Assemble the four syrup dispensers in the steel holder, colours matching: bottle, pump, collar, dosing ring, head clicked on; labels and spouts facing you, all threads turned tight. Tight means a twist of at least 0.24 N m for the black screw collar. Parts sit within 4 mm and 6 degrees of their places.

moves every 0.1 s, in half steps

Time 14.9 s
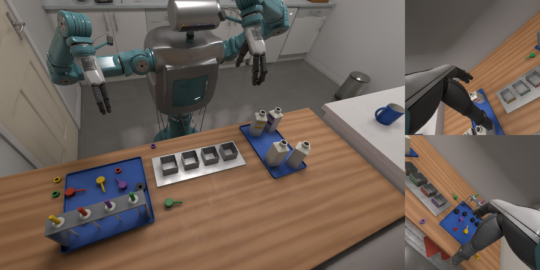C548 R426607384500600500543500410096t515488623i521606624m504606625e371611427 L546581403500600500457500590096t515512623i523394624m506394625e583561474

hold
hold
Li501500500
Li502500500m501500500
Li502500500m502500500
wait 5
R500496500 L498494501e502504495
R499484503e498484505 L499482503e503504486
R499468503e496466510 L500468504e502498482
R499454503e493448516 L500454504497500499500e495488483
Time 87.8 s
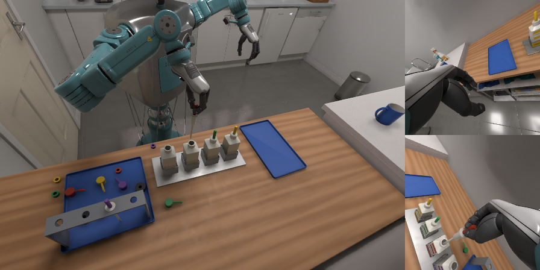C548 R503594367500600500571501430001t515538624i524554626m507555625e426581360 L564606487500600500418500557045t515484624i523423625m506423626e555559574

hold
R496500501493500494500
R494504502488500492500
R494512502491500493500
R498524501
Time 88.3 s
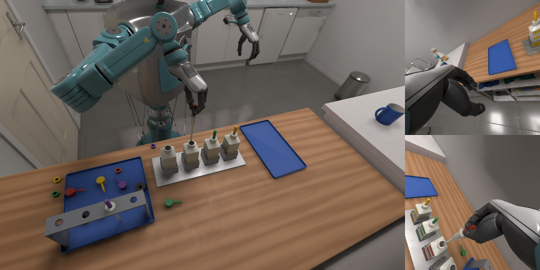C548 R502594367503600495571494430001t515538624i524554626m507555625e424582360 L564605487500600500418500557045t515484624i523423625m506423626e555559574

R499546498500500500500
R500568500
R500576500e475520503
R500572500e475516503
R500556500
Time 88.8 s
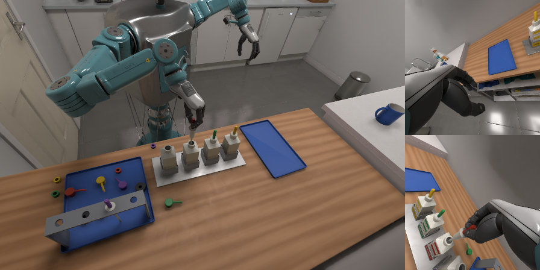C548 R502611367504600494571494430001t515538624i524554626m507555625e418587361 L564605487500600500418500557045t515484624i523423625m506423626e555559574

R500538500
R500528500
R500532500
R500552500
R500568500
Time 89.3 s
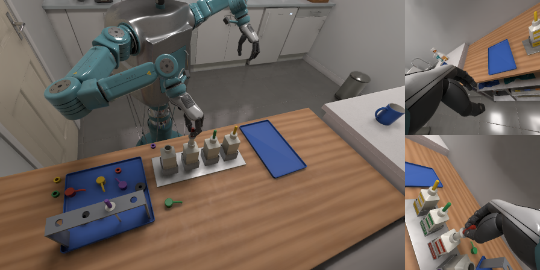C548 R502622367504600495571493430001t515538624i524554626m507555625e415591361 L564605487500600500418500557045t515484624i523423625m506423626e555559574

R500554500
R500526500
R500508500
hold
hold
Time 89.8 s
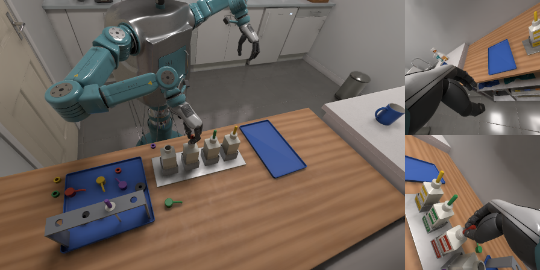C548 R502630367504600495571493430001t515538624i524554626m507555625e414593362 L564605487500600500418500557045t515484624i523423625m506423626e555559574

Rt499505499i500497499m500497499
R500498500t500501500i500500501m500499500
Rt500499500i500501500m500501500
R500496500t500499500i499502500m500502500
R500484500t500498499i499503499m500502499
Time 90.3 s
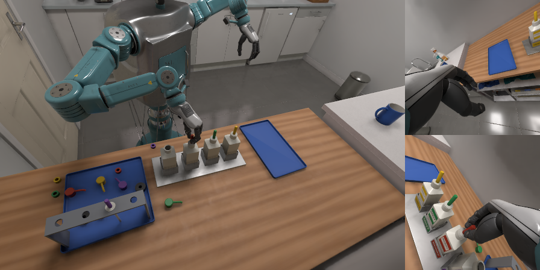C548 R502629367504600495571494430005t515536624i524556626m507557626e414593362 L564606487500600500418500557045t515484624i523423625m506423626e555559574

R496466495503500501500t500497500i500503500m500503500
R476448473t500491500i500511500m500509500
R453440446503500501500t500497500i500504500m500503500
R431456424503500501500t500497500i500504499m500503500
R420478411503500503500
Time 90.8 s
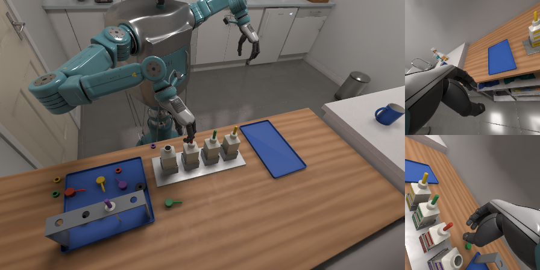C548 R493618357503600497571496430017t515531624i523563626m507563625e403587364 L564605487500600499418500557045t515484624i523423625m506423626e555559574

R418494406
R418502406
R416508406501500502500
R416510406503502503500
R418512408
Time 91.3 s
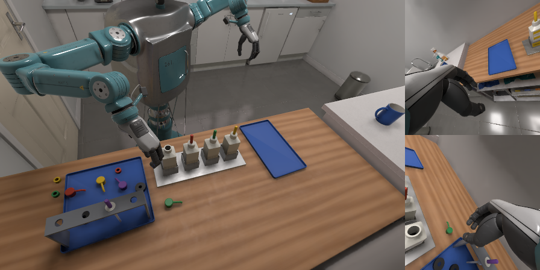C548 R471618332501600499571499429019t515530624i524564625m507564625e385579373 L564605487500600499418500557045t515484624i523423625m506423626e555559574

R418516408501500502500
R418518406
R422518411e494506502
R442514435500500500500
R466510462
